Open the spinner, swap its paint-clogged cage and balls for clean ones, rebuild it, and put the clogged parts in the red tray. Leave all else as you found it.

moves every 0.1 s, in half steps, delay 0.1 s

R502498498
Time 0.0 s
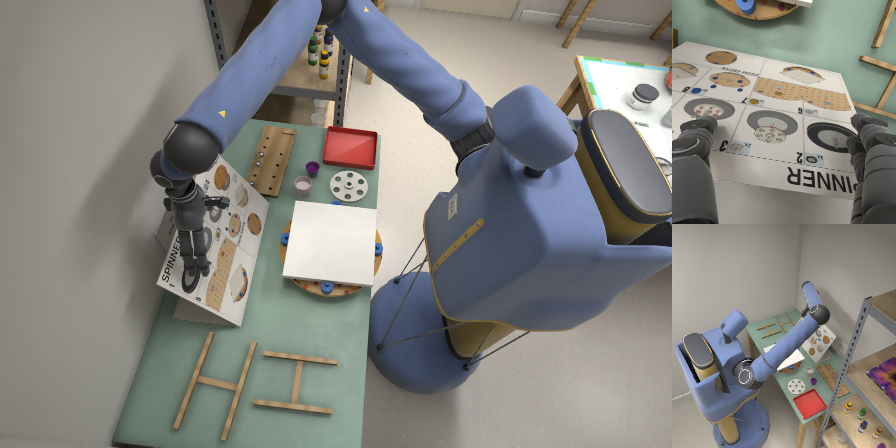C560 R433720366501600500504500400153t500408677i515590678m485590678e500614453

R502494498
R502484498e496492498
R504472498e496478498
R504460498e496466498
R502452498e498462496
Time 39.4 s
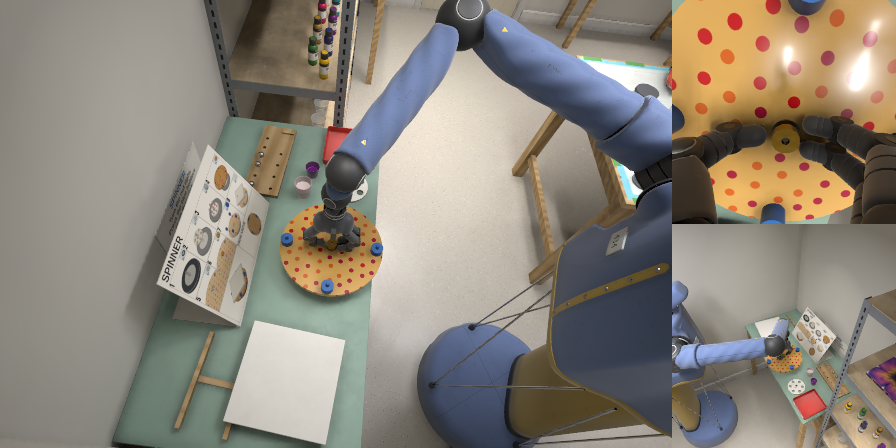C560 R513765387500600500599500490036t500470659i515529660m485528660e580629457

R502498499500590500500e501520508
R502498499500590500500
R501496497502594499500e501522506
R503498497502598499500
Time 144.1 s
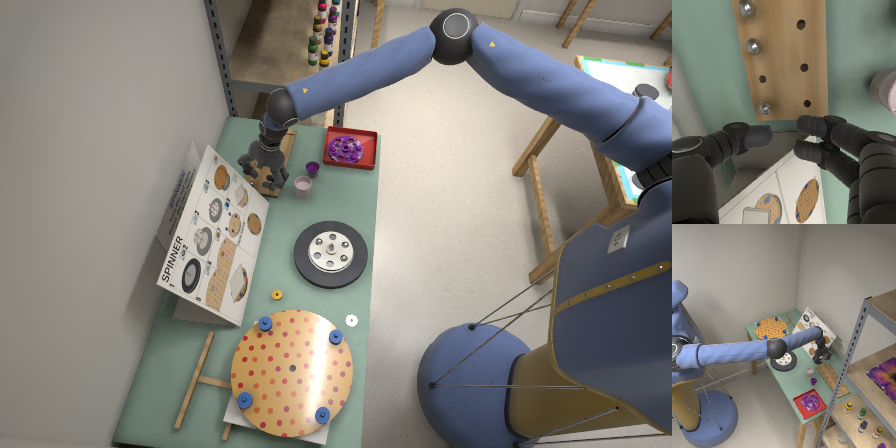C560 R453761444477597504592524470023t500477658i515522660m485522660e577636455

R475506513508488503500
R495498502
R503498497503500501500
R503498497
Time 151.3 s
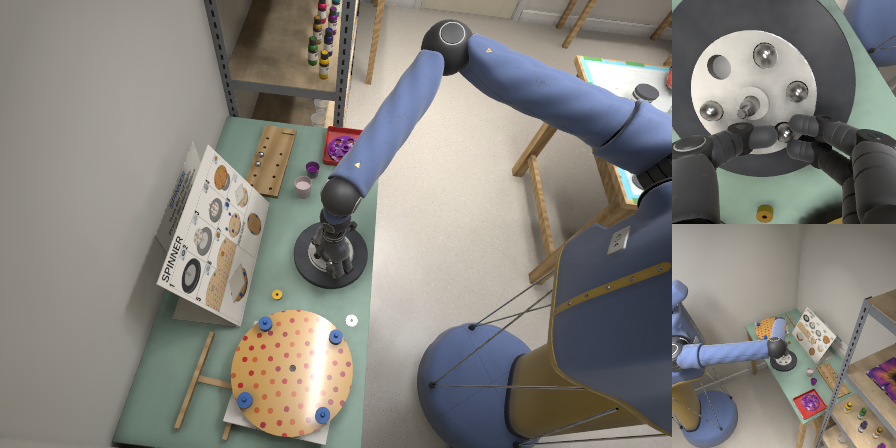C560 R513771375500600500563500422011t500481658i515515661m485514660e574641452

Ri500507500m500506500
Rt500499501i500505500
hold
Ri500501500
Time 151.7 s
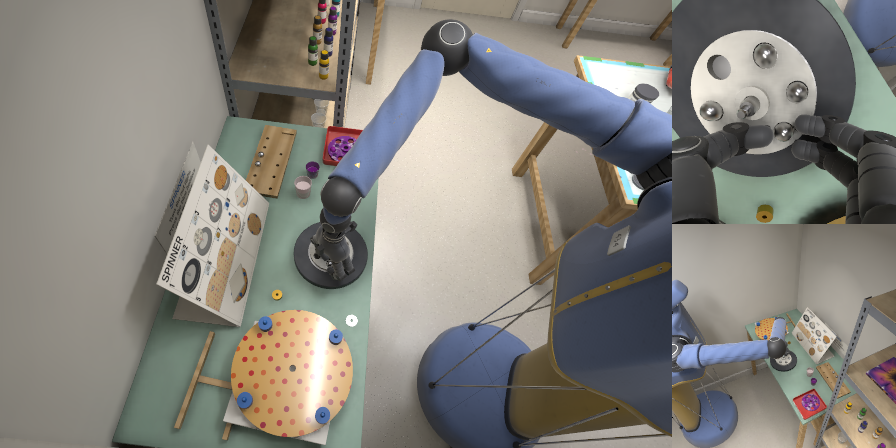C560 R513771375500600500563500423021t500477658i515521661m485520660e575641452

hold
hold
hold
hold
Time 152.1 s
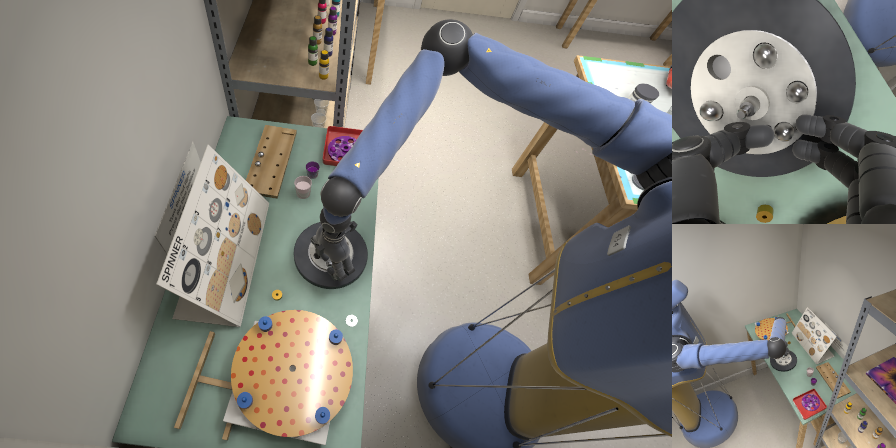C560 R513771375500600500563500423021t500478659i515521661m485521660e575641452

hold
R501472497
R497444503t500499500m500501500
R482430528501500502500
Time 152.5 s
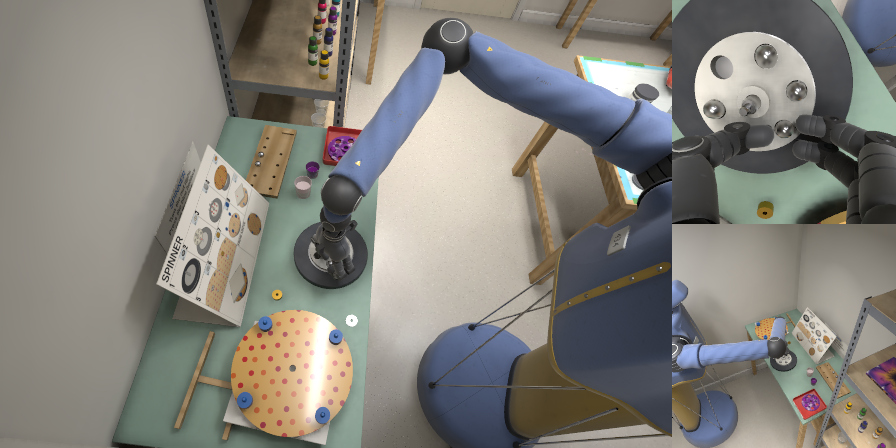C560 R513768375500600500563500422021t500478659i515521661m485521660e575640452

R467438552502500504500
R451450575502500505500m500501500
R443462587503500507500e520476524
R439472594503500507500e520480524
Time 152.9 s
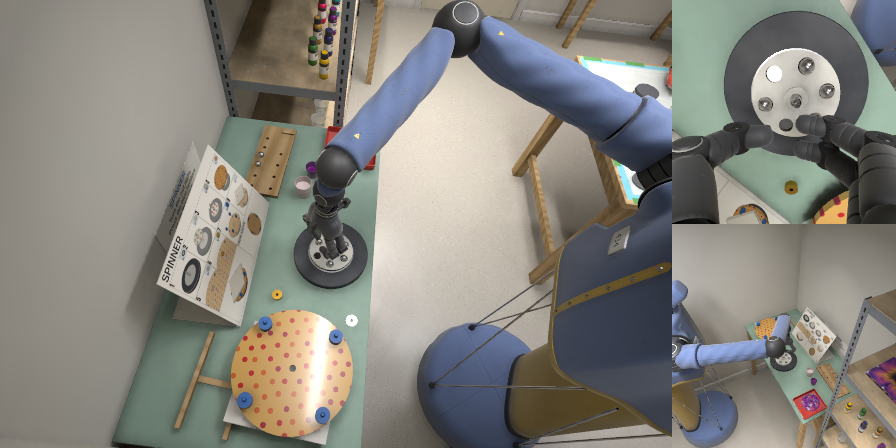C560 R505756387497600501563503423022t500477659i515521661m485522660e579632456

R440480595503500507500e516490521
R439486594503500507500e513500518
R437486594504502509500e512500517
R438490596504502509500
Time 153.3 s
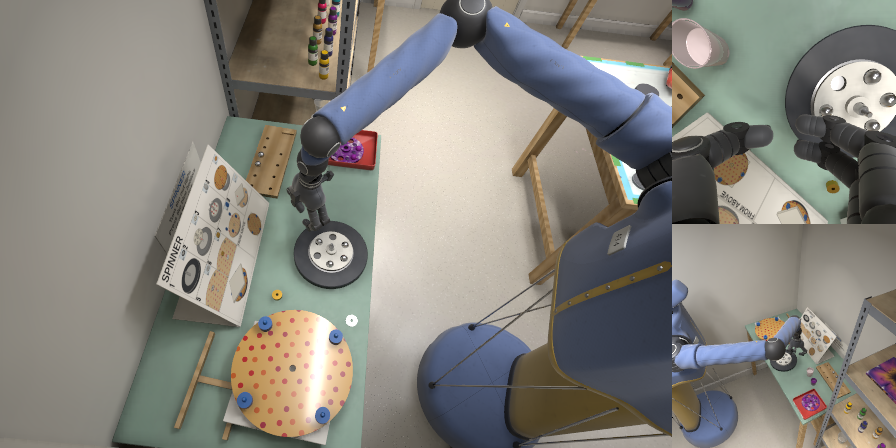C560 R491753407492600502563507423023t500477659i515521661m485522660e583629461

R440494595504500509500
R439500594504500509500
R440504595504500509500
R438506596504500509500
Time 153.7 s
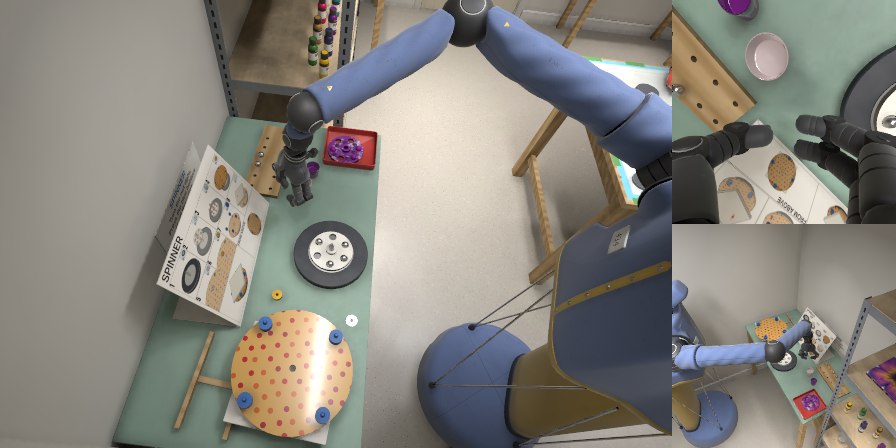C560 R478753428487599504562512422023t500477659i515521661m485522660e584630464

R437508594504500509500e490522492
R439514594504500509500
R441518593505500511500
R440526591505500511500
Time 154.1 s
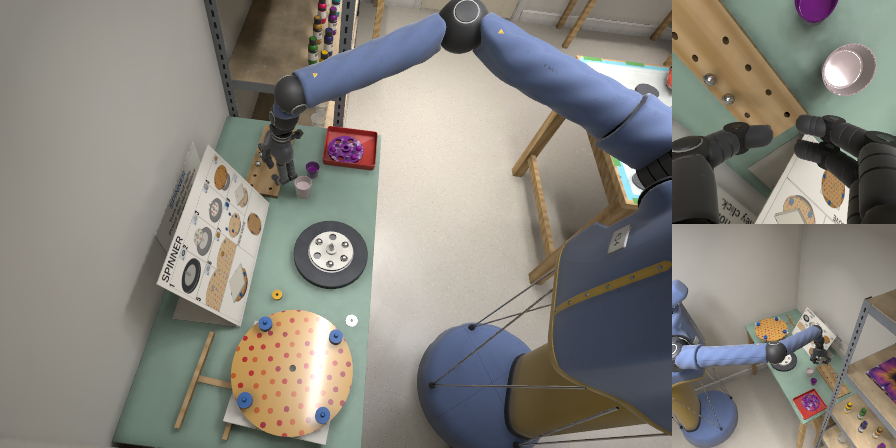C560 R465755449482598506562516423023t500477659i515521661m485522660e583634463

R444530585504500509500
R453530570503500507500
R466522551505500506500
R483512525
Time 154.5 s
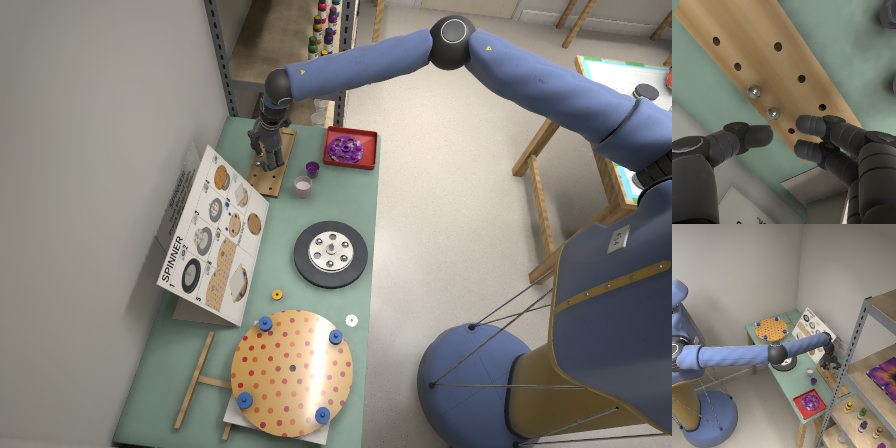C560 R453762466477597507561520423023t500477659i515521661m485522660e579643459

hold
hold
hold
hold
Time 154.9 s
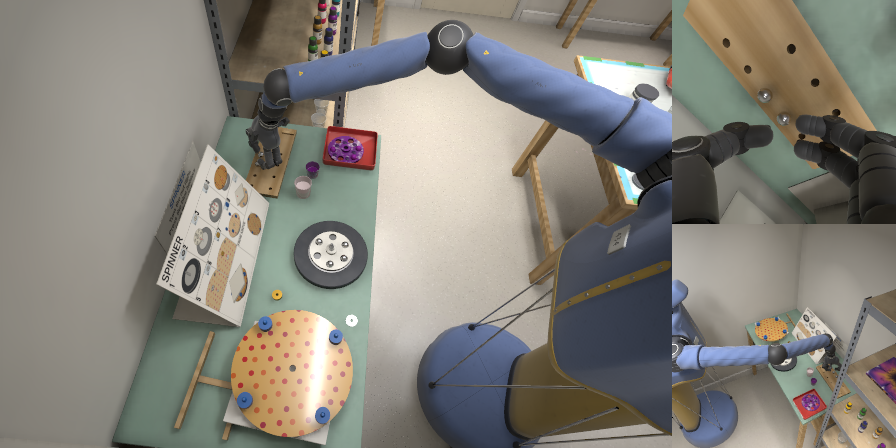C560 R452763468476597509561522424023t500477659i515521661m485522660e578645458

hold
hold
R502498495
hold
hold
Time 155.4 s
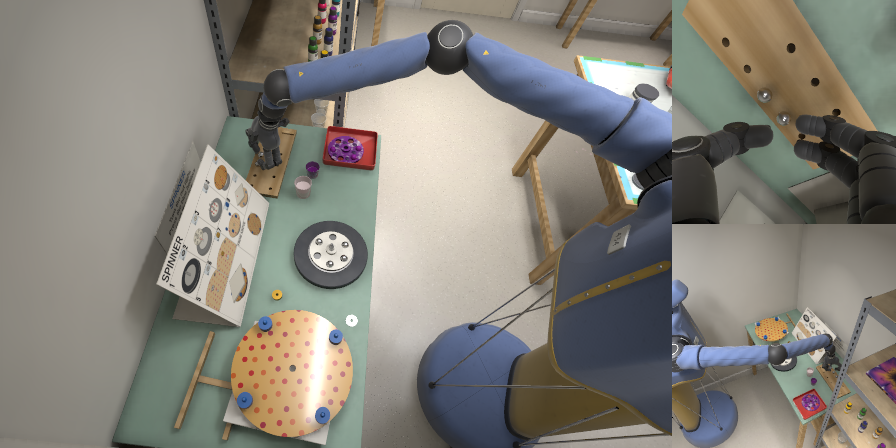C560 R452763468476597509560522424023t500477659i515521661m485522660e578645458

hold
R497514499
R492532501
R489542500
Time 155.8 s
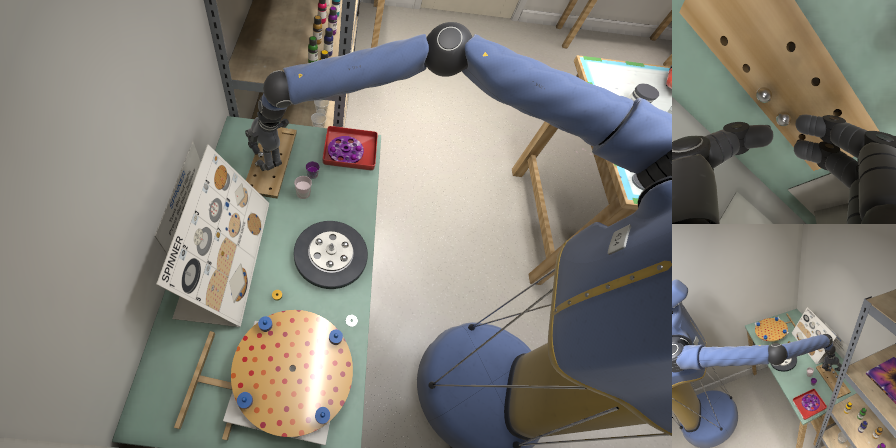C560 R451765468476597509560522423023t500477659i515521661m485522660e578646457

R489536500
R494534501
R496528500
R497514499
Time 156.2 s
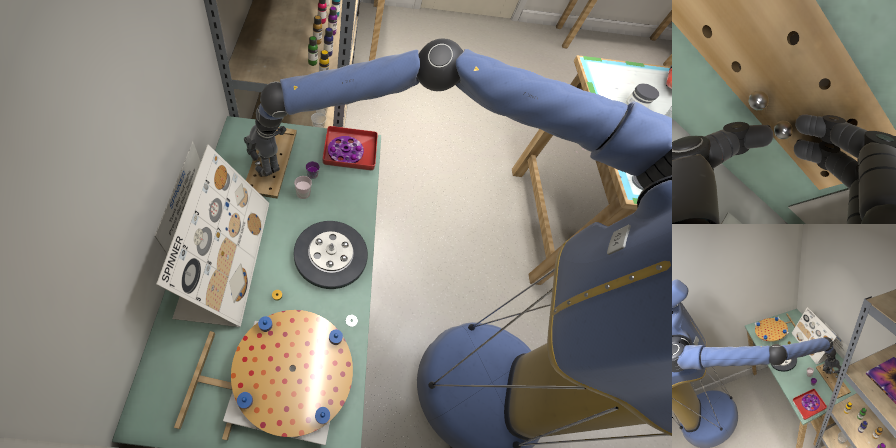C560 R449774469476597509560522423023t500477659i515521661m485522660e575653453

R501504497
Rt500505500i500496501m500495500
hold
Rt500505500m500495500
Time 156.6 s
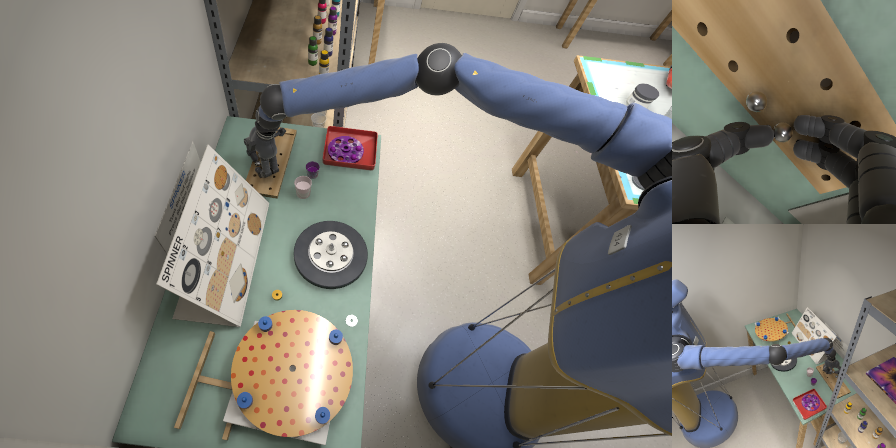C560 R449775469476597509560522423018t500479659i515519659m485520660e574655451

Rt500498500i500496501m500495500
Ri500496501m500495500
Rt500500499i500501500m500499499
Rt500505497i500500499m500499498
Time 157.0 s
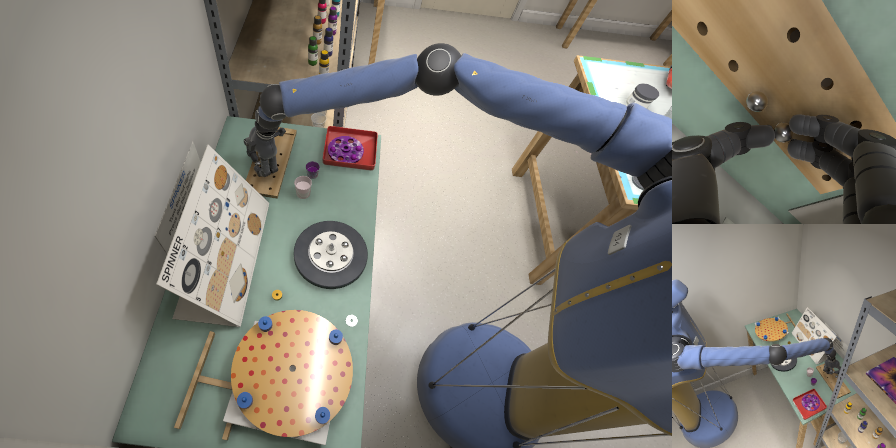C560 R448775469476597509560522423014t500478659i515514660m485514660e574655451

Rt500508496i500498498m500497497
Rt500509496i500496498m500496497
R503500497t500506497
R503496497t500506498i500494498m500495499
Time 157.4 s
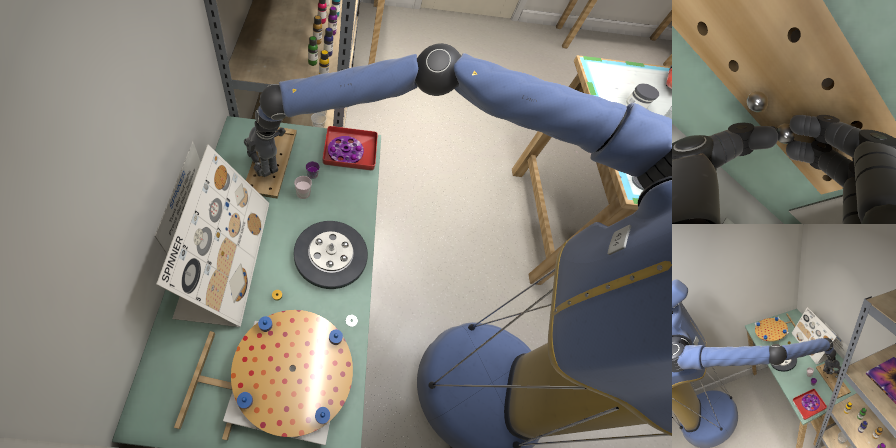C560 R448775469476597509560522423010t500482657i515515659m485514658e574656451

R505490496t500506498m500495498
R508480494i500493497
R511468495t500507498i500492496m500494497
R511460495
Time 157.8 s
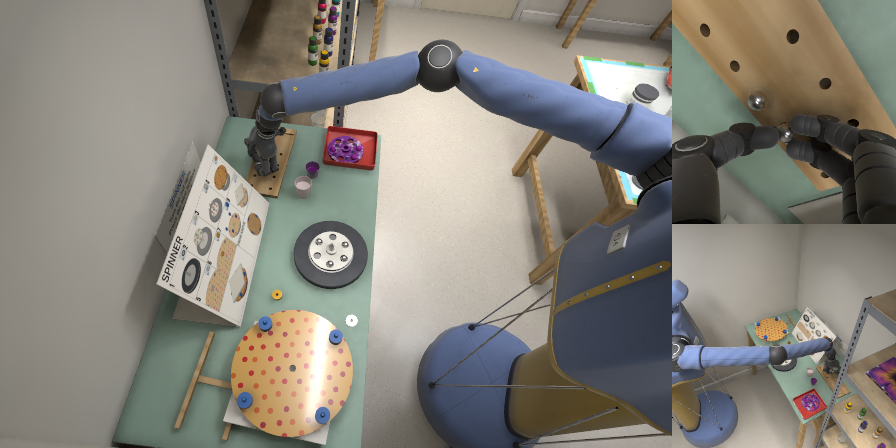C560 R449773468476597509560522423009t500483657i515515660m485513659e574654453

R513456494e503476503
R513456494e503476501
R511460495e503480503
R508470494
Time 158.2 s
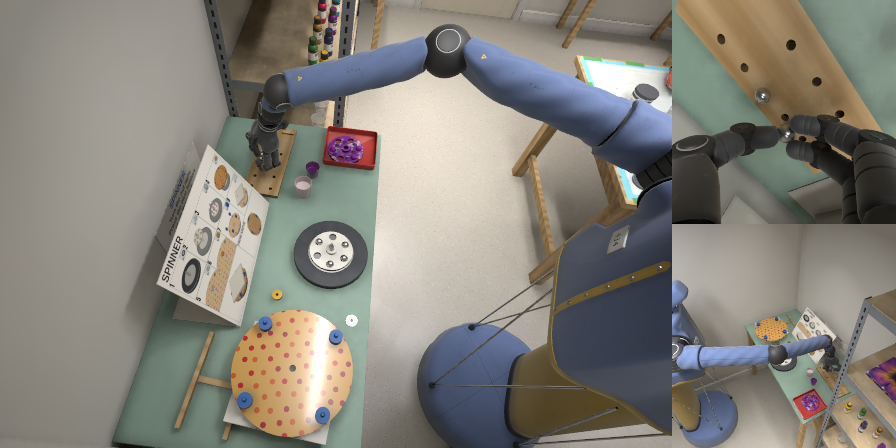C560 R451765468476597509560523423009t500484658i515516660m485513659e577647457

R505484498
Ri500491495
hold
hold
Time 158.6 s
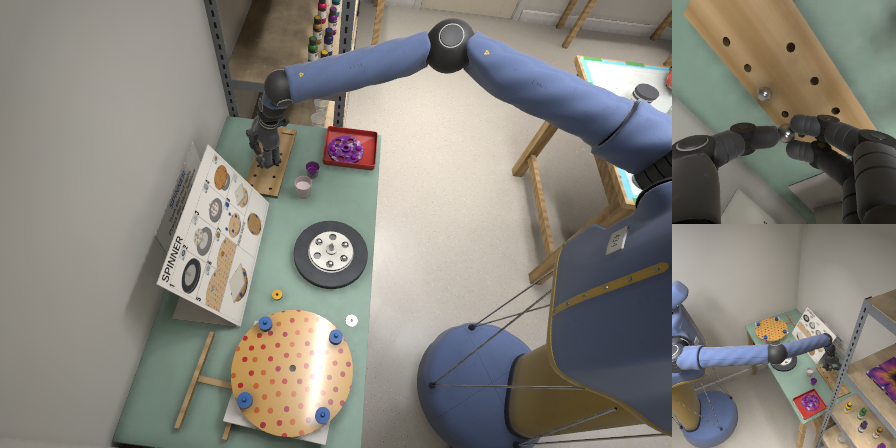C560 R452762468476597509560522424009t500484658i515516660m485513659e578644458

hold
hold
R504494498
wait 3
R516496473497510499500
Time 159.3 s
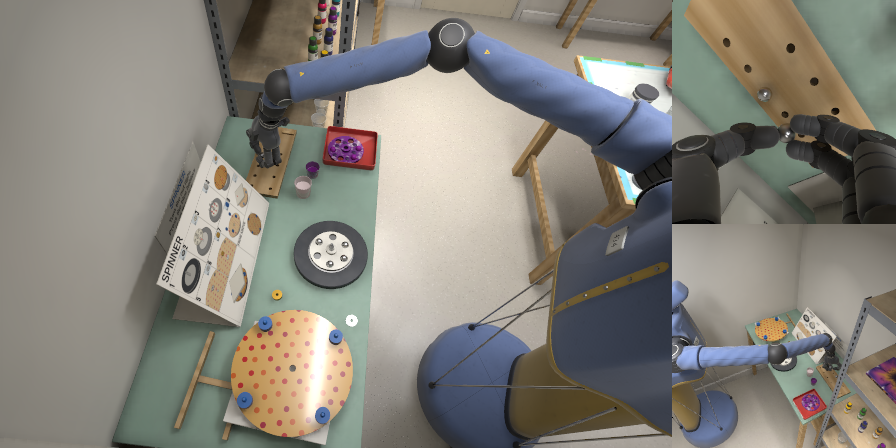C560 R452762468476597509560522424009t500484658i515516660m485513659e578644458

R532494446496518500500t500505498i500490494
R547492419493526499500
R557494404492532497500
R560496396491534495500
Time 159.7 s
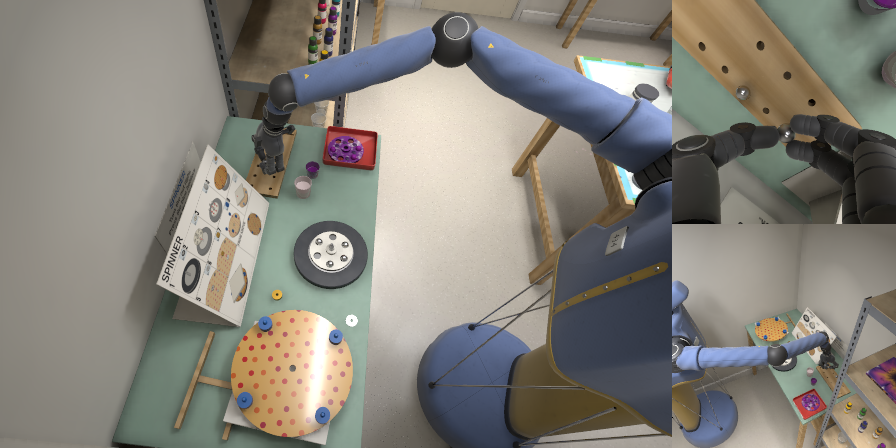C560 R458762458477597509551520416009t500483658i515515660m485513659e581642462

R559496394491536495500e503500503
R561494393491536495500
R562494395490536493500
R562494395490534493500
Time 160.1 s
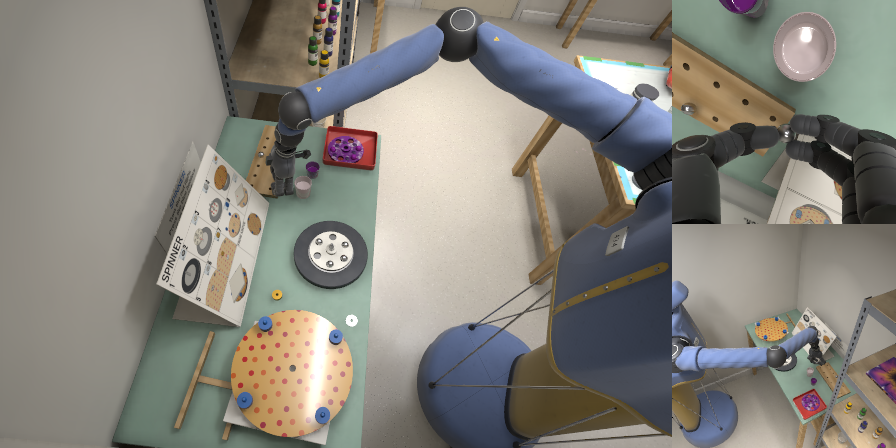C560 R470761437481598509529514405009t500483658i515515660m485513659e583640465

R560496396490534492500
R560496396491536491500e485512481
R559496394491536491500e480494472
R559494394491534491500e478484466
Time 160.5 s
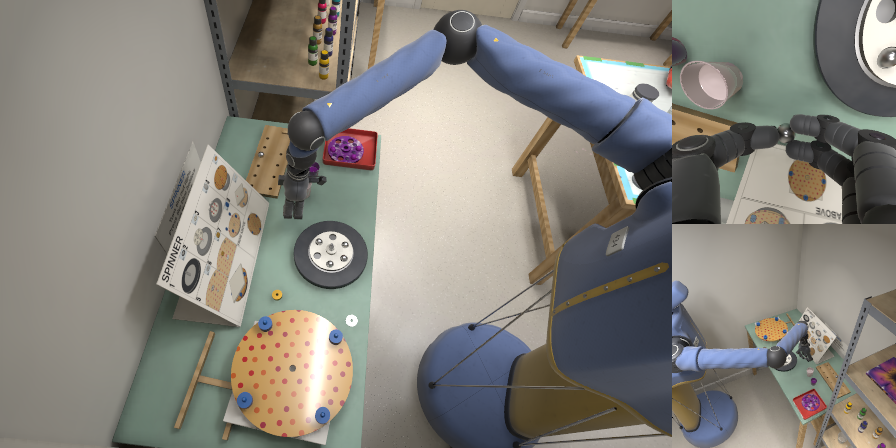C560 R483760416487599507504507400009t500483658i515515660m485513659e582642464

R561494393491534489500e480476465
R560494396491534489500e479478463
R557494399491534489500e481488467
R550496416493528490500e483482468
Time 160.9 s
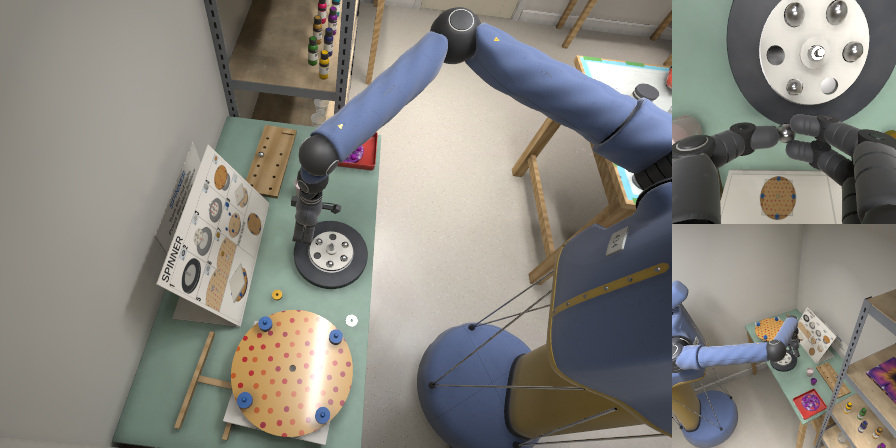C560 R497759392496600503477502403008t500483658i515515660m485513659e578636456

R537496437494520492500e485484472
R521496464498510495500e489494481
R509498485e494506492
Re499506498
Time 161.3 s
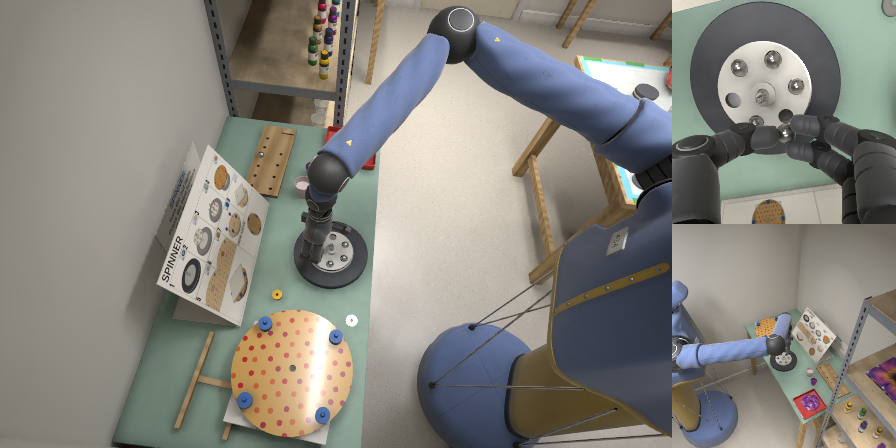C560 R504759382500600501465501406008t500483658i515515660m485513659e576633452

hold
hold
Rt500505499i500489493m500494496
hold
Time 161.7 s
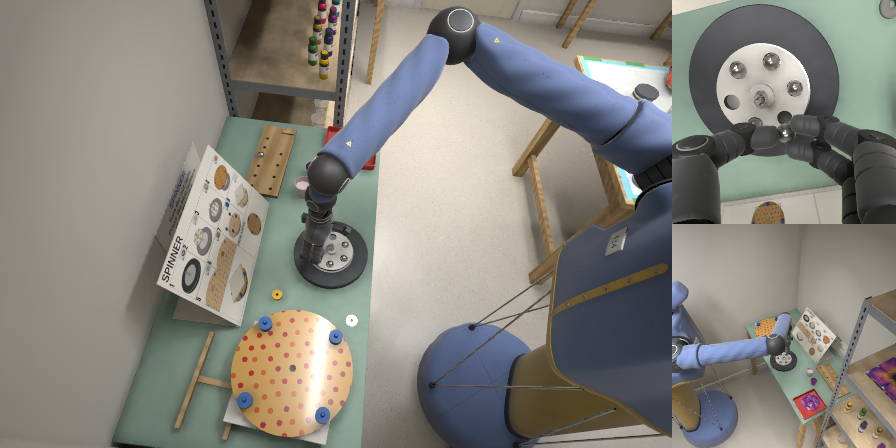C560 R504759381500600500465500406008t500483658i515515660m485513659e576633452

hold
R501500497i500490494
hold
hold
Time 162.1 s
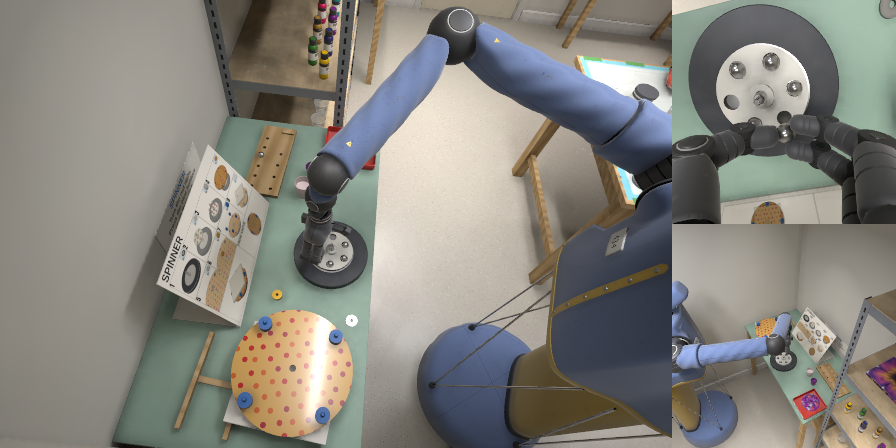C560 R504759381500600500465500406009t500483658i515515660m485513659e576633452

hold
R499516498
R499534498
R501542497
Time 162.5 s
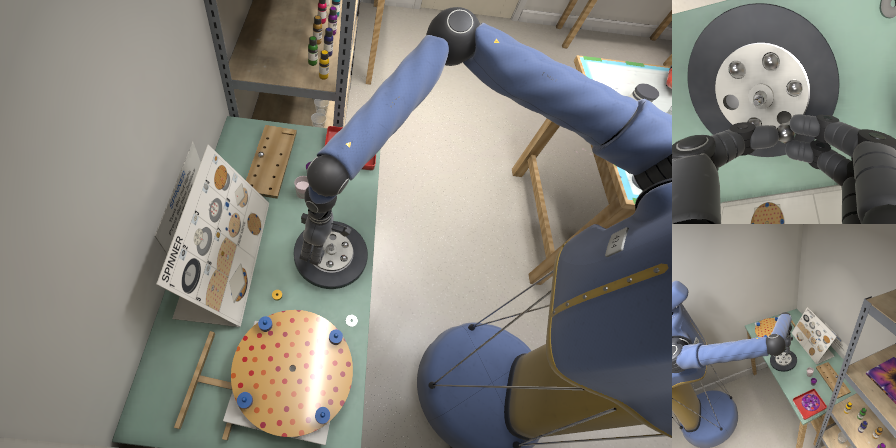C560 R504761381500600500465500406009t500483658i515515660m485513659e576634451

R501536497
R501532497i500489493m500494497
R501526497t500504499i500492495m500496498
R501514497t500501499i500497498m500499499e497512497
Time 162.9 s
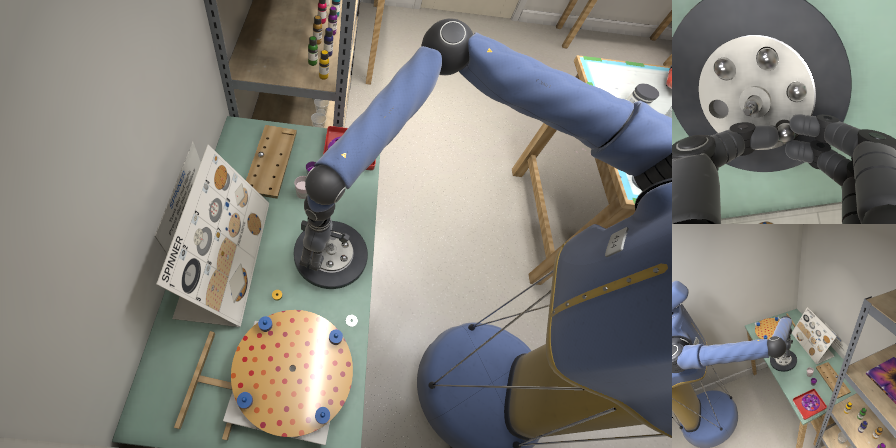C560 R504769381501600500465500406009t500483658i515515660m485513659e574640451

Rt500499500i500501500m500501500e497506497
Rt500498500i500502500m500502500
Rt500496500i500504500m500504500
Rt500495500i500505500m500505500
